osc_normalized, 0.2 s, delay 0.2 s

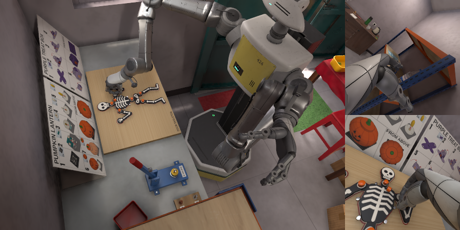R 675 -341 39, 4 -2 -100, 90 -44 4, 0, tips 18 43 122, 20 57 124, 7 46 78, -11 43 71. L 555 378 574, 99 -14 -3, -14 -99 8, 104, tips 9 10 133, 25 -112 135, 7 -113 135, -11 -113 131. Base. Camera 899 434 1108, -34 -40 -85, -85 51 11

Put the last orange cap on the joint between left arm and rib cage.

[0.001, 0.005, 0.078, 0.000, 0.000, 0.000, 0.91, -0.001, -0.039, 0.000, -0.001, 0.046, -0.001, 0.001, 0.004, 0.009, 0.000, 0.000, 0.000, 0.000, 0.000, 0.000, 0.000, 0.000, 0.000, -1.00, 0.000, 0.000, 0.000, 0.000, 0.000, 0.000, 0.000, 0.000, 0.000, 0.000, 0.000, 0.000, 0.000, 0.000, 0.000]
